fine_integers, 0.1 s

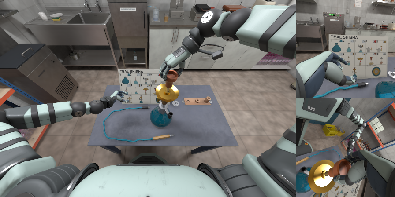R 446 -98 1166, 0 0 -100, -29 96 0, 49, tips 13 7 105, 17 69 105, 2 70 105, -11 65 102. L 498 139 939, 19 -77 -61, -97 -25 1, 28, tips 12 -11 104, 12 -67 106, 5 -37 62, -8 -34 55. Base. Head 0 55. Camera 126 1 1459, 57 0 -82, 0 -100 0
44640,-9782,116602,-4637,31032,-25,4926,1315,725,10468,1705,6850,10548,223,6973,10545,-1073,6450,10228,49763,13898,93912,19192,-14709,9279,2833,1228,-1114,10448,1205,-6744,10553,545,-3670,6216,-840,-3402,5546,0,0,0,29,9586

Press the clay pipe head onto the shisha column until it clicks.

44645,-9711,115505,-4633,31032,-26,3419,1533,5328,8875,1670,4056,9846,320,5425,10214,-983,5748,10086,49768,13903,93907,19192,-14710,9278,2814,1223,-1146,10446,1210,-6849,10552,546,-3692,6162,-839,-3402,5557,-1,10,5,33,9583
